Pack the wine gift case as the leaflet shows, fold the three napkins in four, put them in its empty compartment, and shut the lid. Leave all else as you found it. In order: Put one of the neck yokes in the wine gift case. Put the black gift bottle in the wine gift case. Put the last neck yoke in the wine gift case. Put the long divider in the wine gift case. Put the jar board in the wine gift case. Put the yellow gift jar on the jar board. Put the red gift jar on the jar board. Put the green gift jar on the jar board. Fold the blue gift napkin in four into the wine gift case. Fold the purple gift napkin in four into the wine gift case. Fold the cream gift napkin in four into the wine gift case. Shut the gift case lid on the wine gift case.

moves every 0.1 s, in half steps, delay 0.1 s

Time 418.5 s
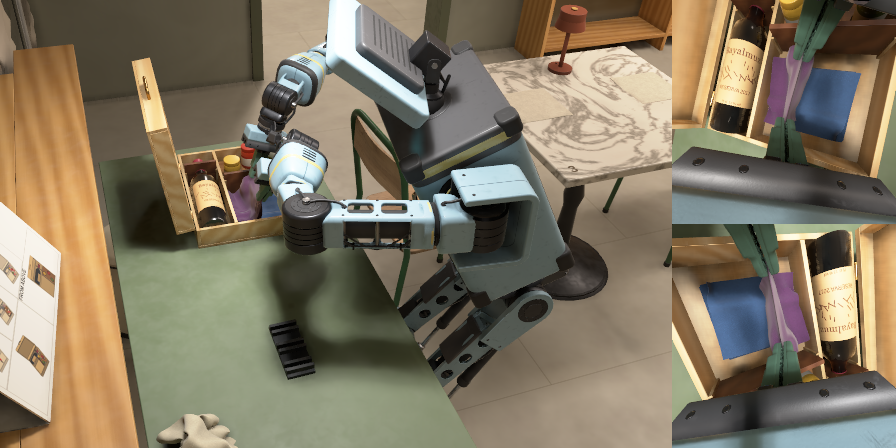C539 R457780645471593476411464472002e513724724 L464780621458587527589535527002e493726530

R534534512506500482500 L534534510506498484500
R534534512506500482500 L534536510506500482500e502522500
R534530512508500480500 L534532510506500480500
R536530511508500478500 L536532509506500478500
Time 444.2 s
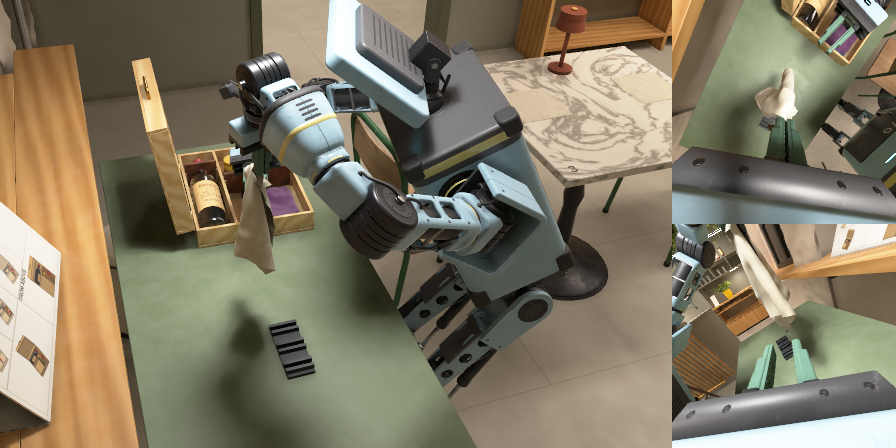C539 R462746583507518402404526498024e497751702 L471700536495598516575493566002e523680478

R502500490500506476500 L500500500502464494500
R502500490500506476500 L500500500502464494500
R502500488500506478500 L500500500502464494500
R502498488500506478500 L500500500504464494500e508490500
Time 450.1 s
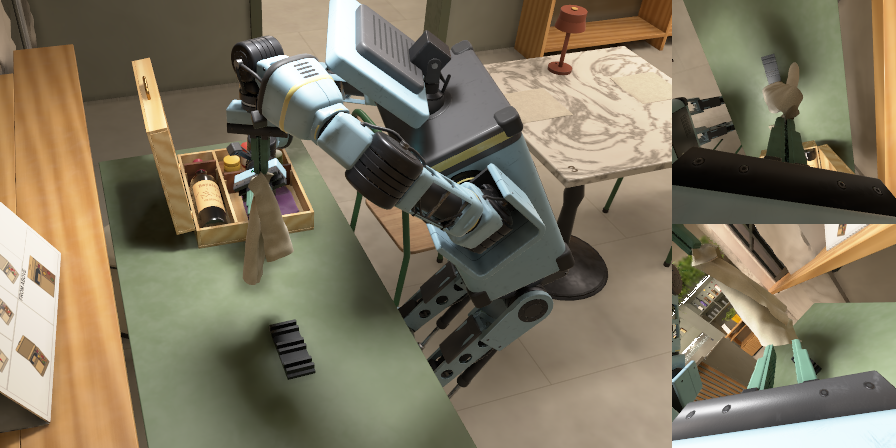C539 R465746563505512401409542501024e484731691 L471700536501599486401503513002e524666492

R500502498498492534500 L500502500490498498500
R500502500498492534500 L500500500490498498500
R500500500498492534500 L500500502492498498500e500490516
R500500498500492530500 L500500500494498498500
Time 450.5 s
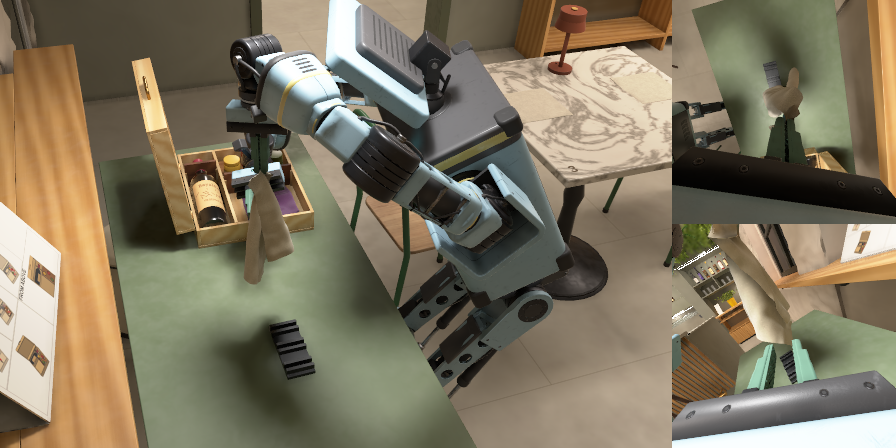C539 R466746563508513401402517494024e484733691 L471700536503598479401506512002e523665495

R500500498500494526500 L500498500494498498500
R500500500498496520500 L500500500494498500500
R500502500498498514500 L500500500496498500500
hold
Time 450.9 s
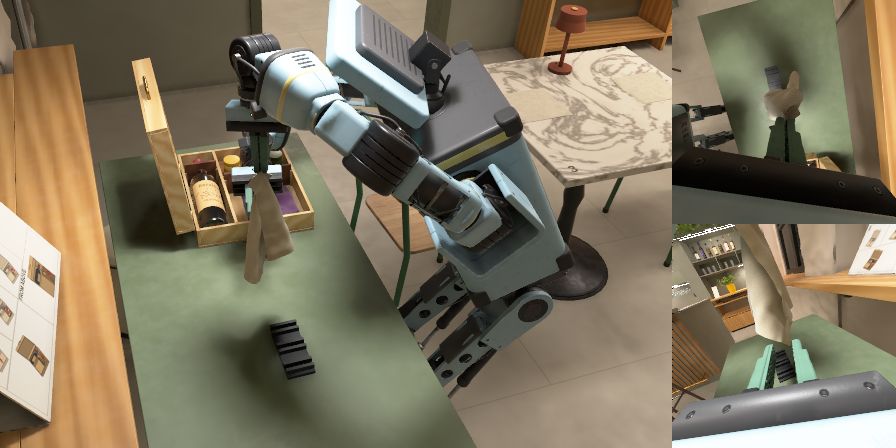C539 R466746563509514401400501491024e484734690 L471700536504597475401507510002e523664497

hold
R500500500
hold
R500500498
R498498490
R494496478
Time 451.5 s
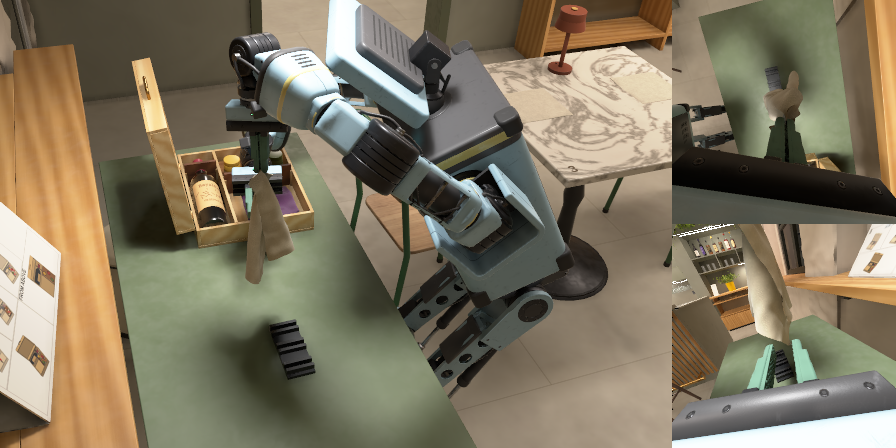C539 R465746562509514401400500491024e483734689 L471700536504597475401507510002e523664497

R491494464
R489492456
R489492450
R489494448
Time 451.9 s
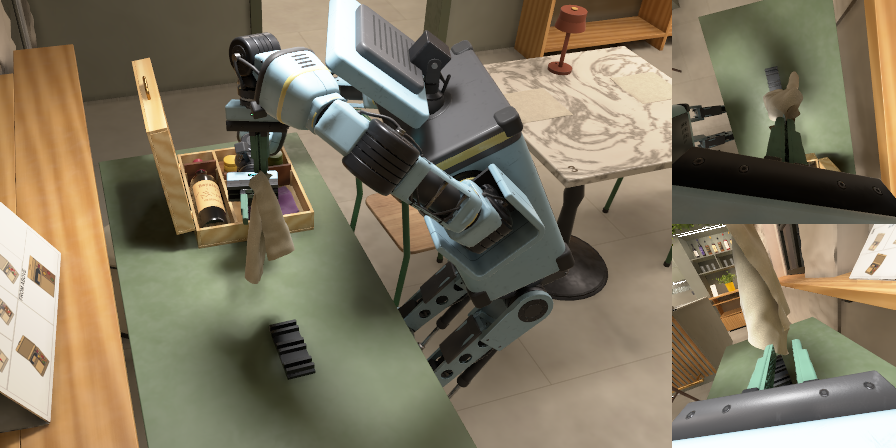C539 R463744553509514401400500491024e479732681 L471700536504597475401507510002e523664497

R493498448
R499500448
R503502454
R503504462
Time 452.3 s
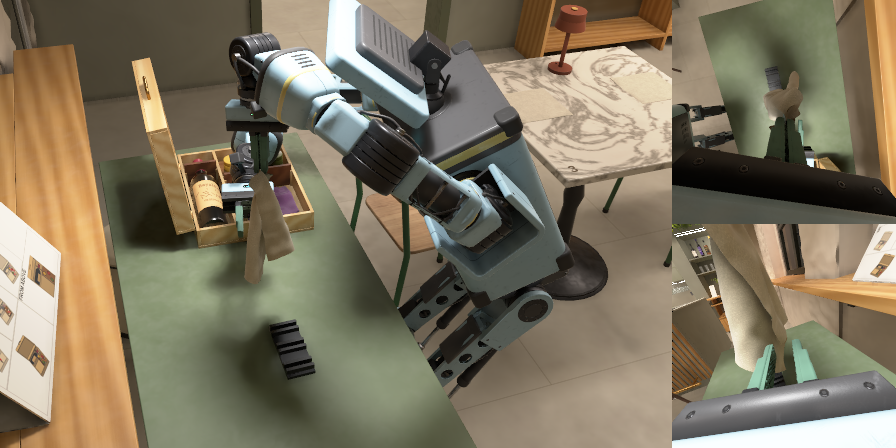C539 R463744541509514401400500491024e476732670 L471700536504597475401507510002e523664497

R504506470
R504504480
R502502490
hold
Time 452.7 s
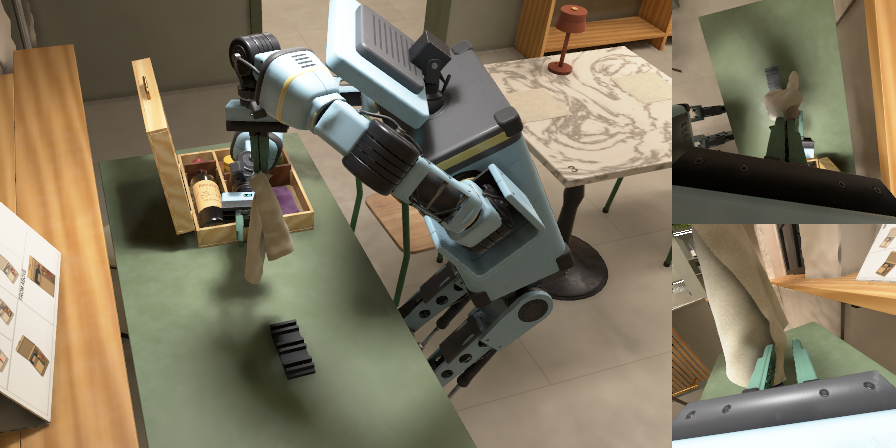C539 R463745537509514401400500491024e476732666 L471700536504597475401507510002e523664497

hold
hold
R504500496
R506502488
R506502482
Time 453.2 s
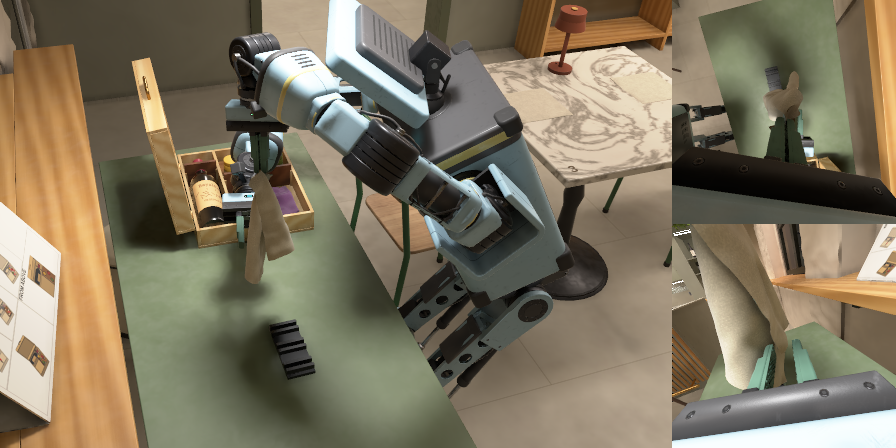C539 R464745535509514401400500491024e475732665 L471700536504597475401507510002e523664497

R504502480
R504502478
R502504480
R502504482
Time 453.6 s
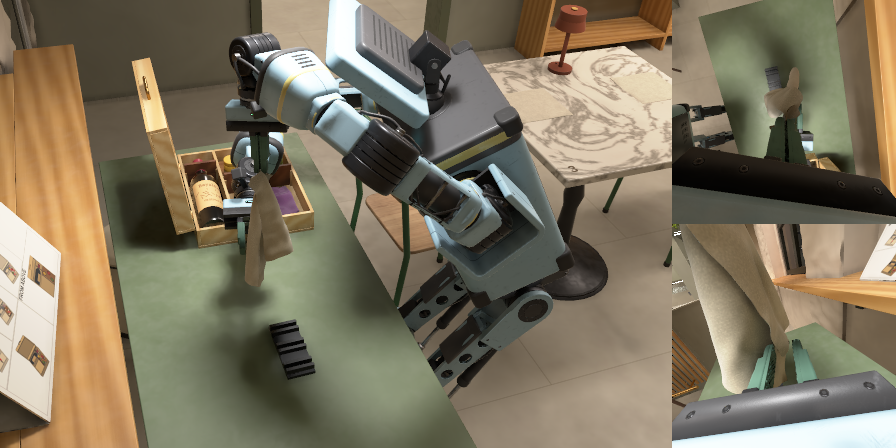C539 R464746531509514401400500491024e475732660 L471700536504597475401507510002e523664497

R500504486
hold
hold
hold
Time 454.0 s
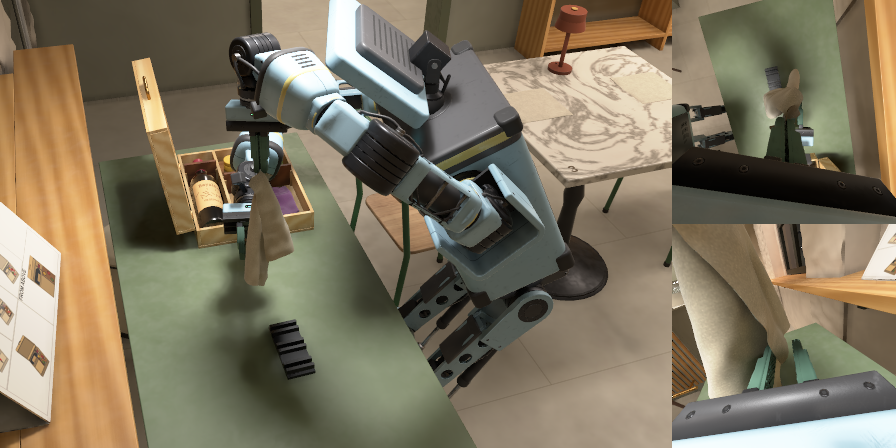C539 R464746529509514401400500491024e475732658 L471700536504597475401507510002e523664497

hold
hold
hold
hold
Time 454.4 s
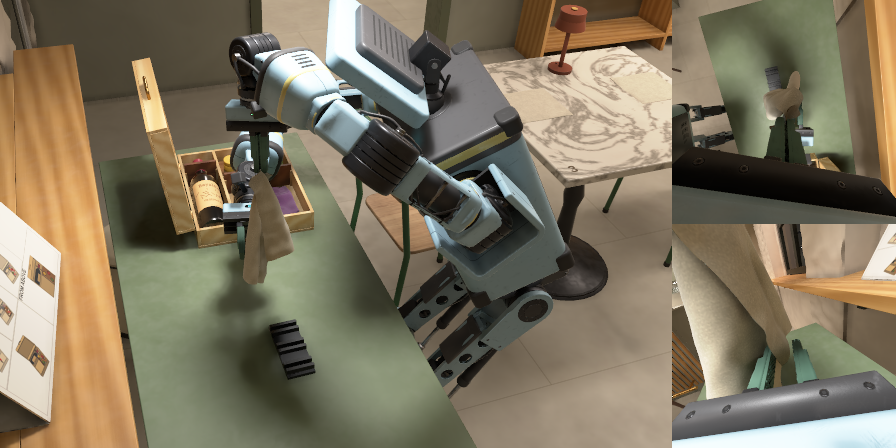C539 R464746529509514401400500491024e475732659 L471700536504597475401507510002e523664497

hold
hold
hold
hold
R502500500500500500493
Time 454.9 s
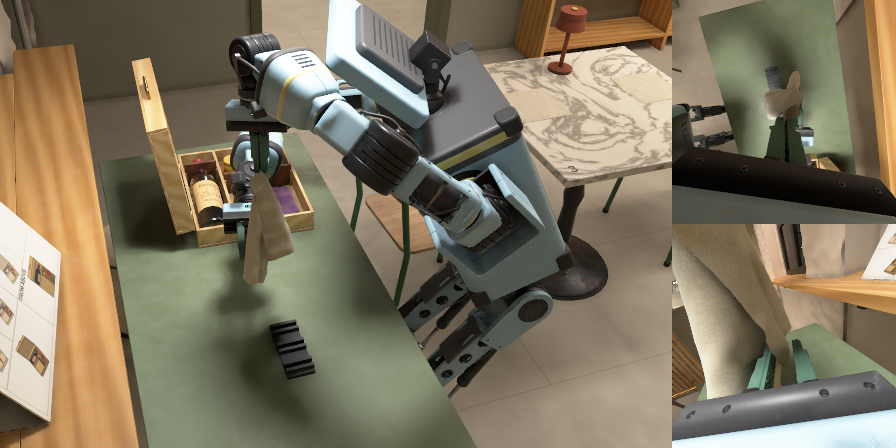C539 R464746529509514401400500491024e475732659 L471700536504597475401507510002e523664497

R502500500500500500486
R502500500
R502500500500500500495
R504500500500500500495
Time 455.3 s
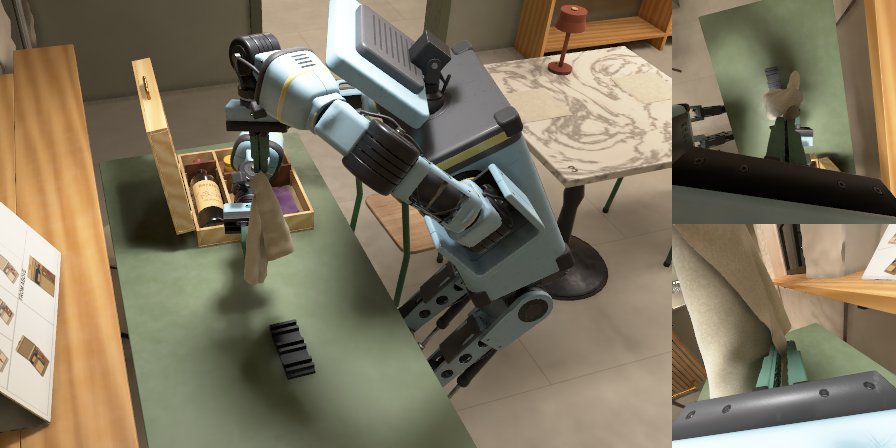C539 R465746529509514401400500491003e475732659 L471700536504597475401507510002e523664497

hold
R502500500
R502500500
hold
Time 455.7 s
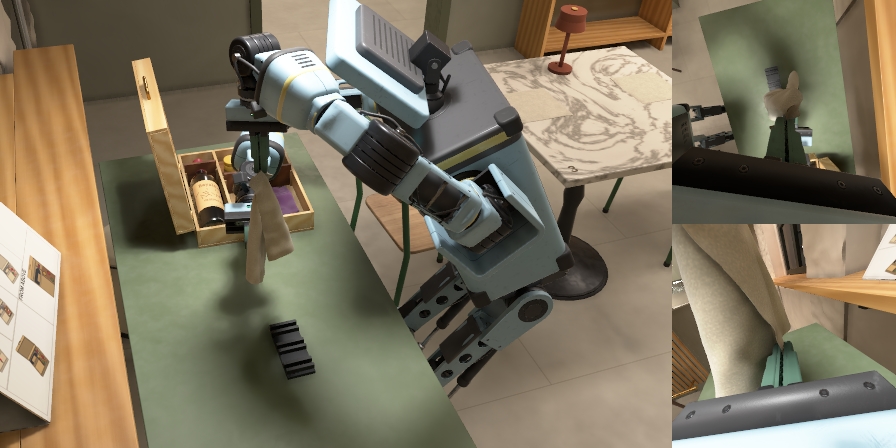C539 R466746529509514401400500491002e475732659 L471700536504597475401507510002e523664497

hold
hold
R500498508504498500500 L500500500500508500500
R500498516506498500500 L502500498500516500500
R500496524510498502500 L502500496502526500500
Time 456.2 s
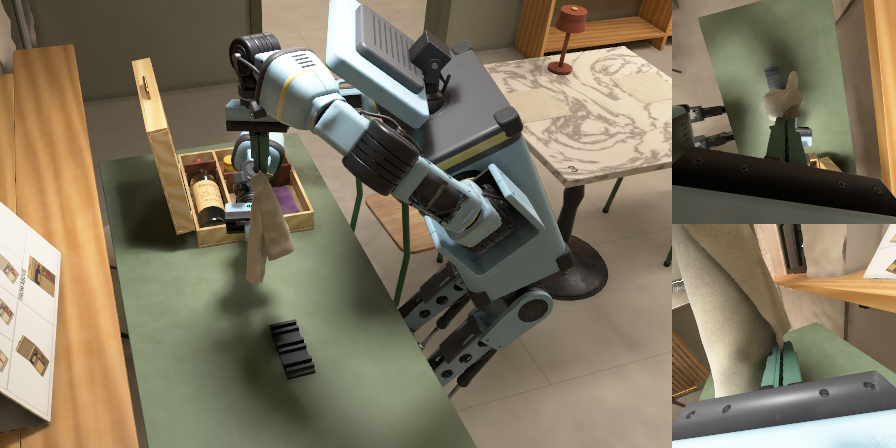C539 R465746530510515402400500490002e475729660 L471700536503597475401507514002e523664496

R502496530512496502500 L502502496502532500500
R500494532512496502500 L504502496502536502500
R502496532514496502500 L504502496502536502500
R500492530514498502500 L504500496502536500500
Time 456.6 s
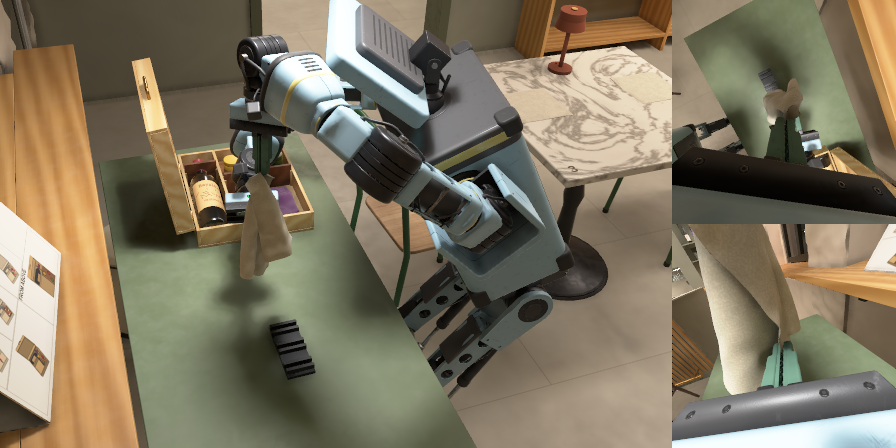C539 R466745537512524404401500488002e475719665 L472701535496597477408505538002e524666492

R502490528514496502500 L504502494502536500500e510504480
R500492528514496502500 L502502494502536500500
R502490528512496502500 L502502494502536500500
R502492524512496502500 L504502496502536500500
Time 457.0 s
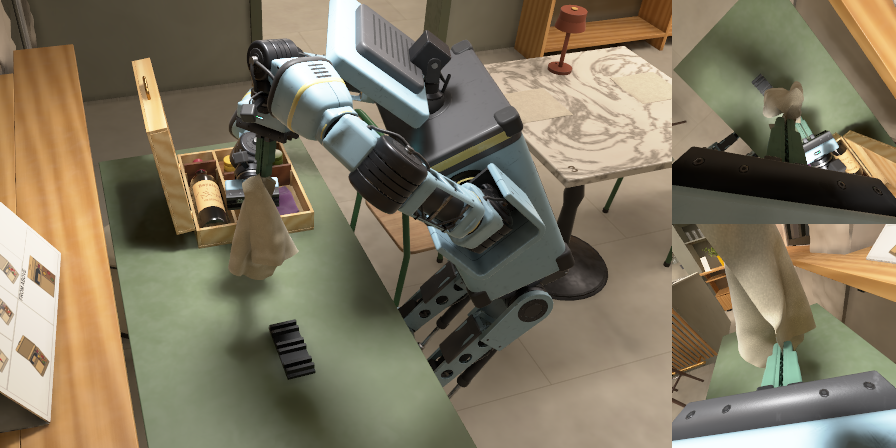C539 R466743543513534407401500486002e476709668 L472701534490598480422505562002e526668487

R500490524514496502500 L504502496502536502500
R502488522514496504500 L504502494502536502500
R502488522514494504500 L504502494502536500500
R502488522516494504500 L504504494502536500500
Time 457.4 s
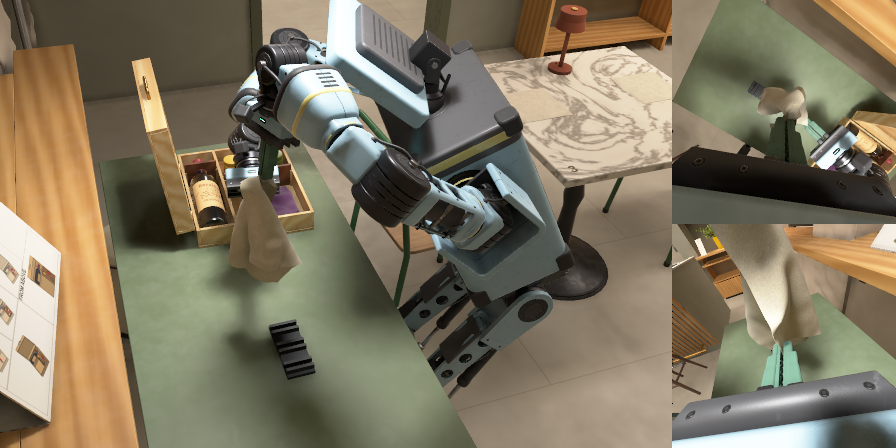C539 R467741548515543411401500483002e478700670 L473701533485598485442503581002e527671482

R502486522516494504500 L504504494502534500500e510510480
R502484520516494504500 L504504494502534500500
R502484520516494504500 L506504494502536500500
R502482520516494504500 L506506494500536500500
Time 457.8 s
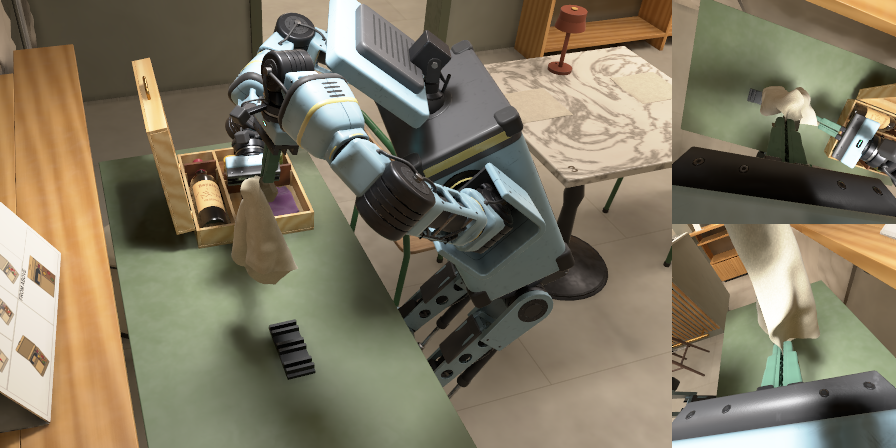C539 R467737553518554418402499479002e481690670 L474702532482598491466502594002e529674478

R502482520516494504500 L504506492500536500500
R502480520516494504500 L504506494502536500500
R502480518516494504500 L506506494502536500500
R502480516516494504500 L506506494502536502500e512512482
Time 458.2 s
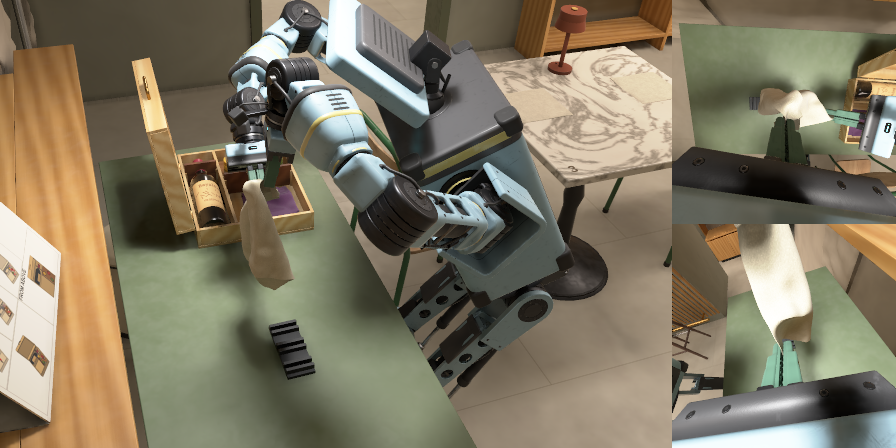C539 R468733558519564425403499474002e484683669 L475704531480598498493501600002e530678474

R504480516516494504500 L506506494502536502500
R504480516514494504500 L506504496502536502500
R502478514516494506500 L504506496502536502500
R502480514516494506500 L504506496502534504500
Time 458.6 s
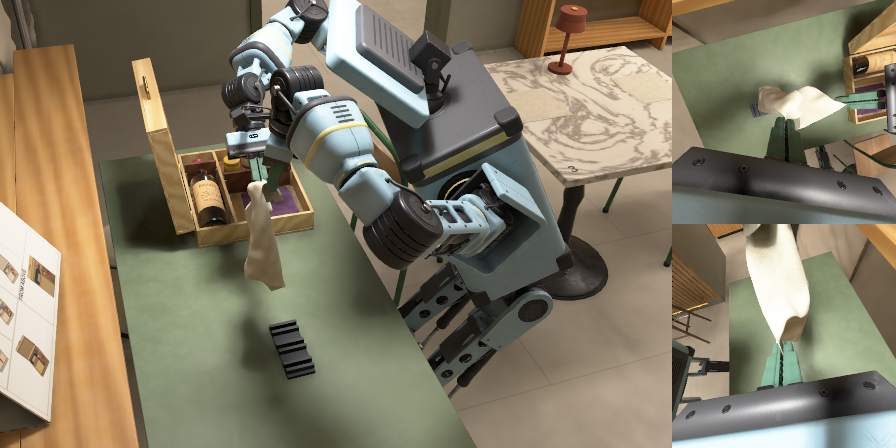C539 R468729561520573434404500470002e487676667 L477705529479598505521500598002e532682470

R504480514516494506500 L504508496502534506500
R502478514518494506500e508486488 L504508498504536506500
R502476514518494506500e504492490 L504508498504536506500
R502478514516496506500e508486488 L504508498504534506500
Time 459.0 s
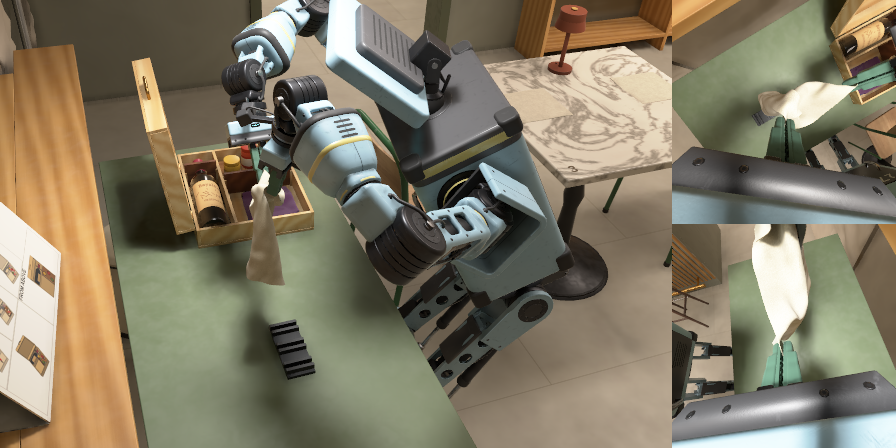C539 R469724564519581445406500466002e489673664 L478706529477597513546499589002e533686466

R504476512516496508500e508486488 L506508498504536506500
R504476512516494508500e504492486 L506508498502536506500
R502474512516494506500e502496484 L504508498502534504500
R502478510516496504500e500498484 L504508500504530504500
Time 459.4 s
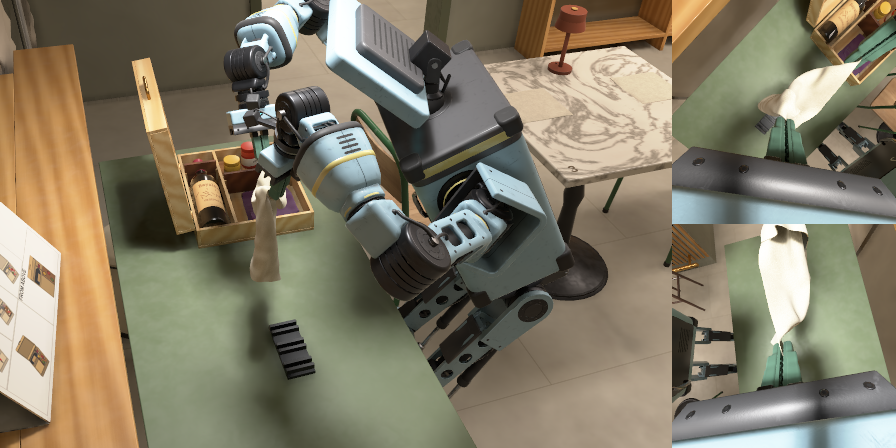C539 R470718567517588456407499463002e491670661 L479708528478595522569499573002e535691463

R502480508512496504500e502496486 L504508500504526504500
R502486506510496504500e502498490 L504504500502520504500
R502490504506498504500e498502492 L502504500500514502500
hold
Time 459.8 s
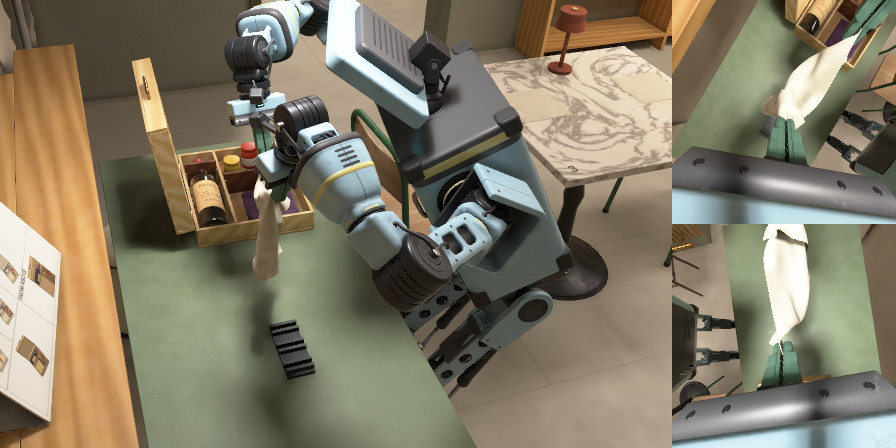C539 R470714569515592465408500461002e491670659 L479710528480594528580500559002e535693461

R500498500502500500500 L500502500500502500500
hold
R500500500
hold
